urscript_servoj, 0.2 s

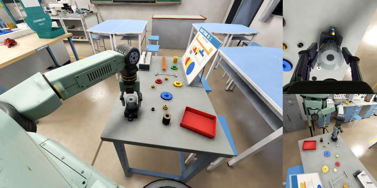R joints -106 110 79 113 68 92 -47, 530 301 83, 0 0 -100, -60 80 0, 66. Torso joints 557. Base. Camera 226 46 493, 63 40 -67, 54 -84 0
servoj([-1.8413, 1.9158, 1.3738, 1.9804, 1.1783, 1.6008, -0.8229])
rq_move(114)
set_torso([0.557])
set_base([0.000, 0.000, 0.0000])

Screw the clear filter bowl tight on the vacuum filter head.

servoj([-1.8456, 1.9376, 1.3852, 1.9811, 1.1653, 1.5826, -1.3219])
set_base([0.000, 0.000, 0.0001])
